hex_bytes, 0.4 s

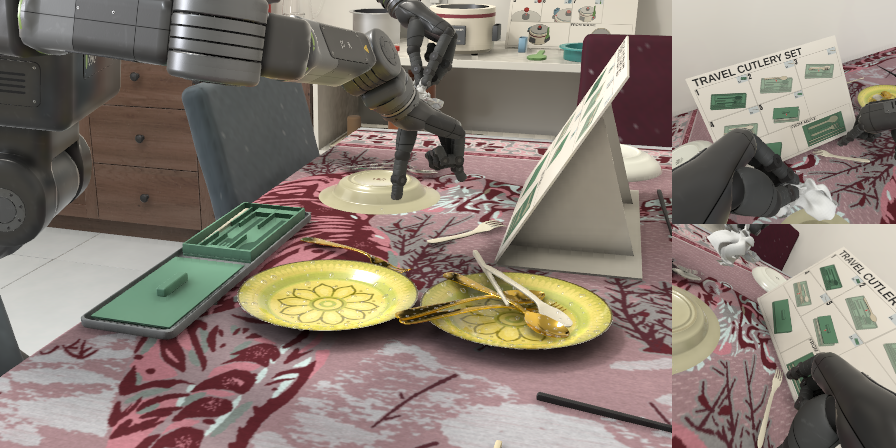R 134 359 1250, 7 100 4, 86 -9 50, 70, tips 15 -12 123, 15 103 125, 6 43 74, -10 40 66, -21 39 60. L 144 244 1451, -14 90 -40, -94 0 33, 0, tips 17 -39 125, 24 -50 126, 6 -45 125, -10 -43 56, -22 -42 51. Base. Camera 1197, 0 32 95, 100 1 0

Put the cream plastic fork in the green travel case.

80282385681E7F09326C87FF8B68147F676E81C800800800800800800800800800800800800800800800FFF800800800800800800800800800800800800800800800800800800
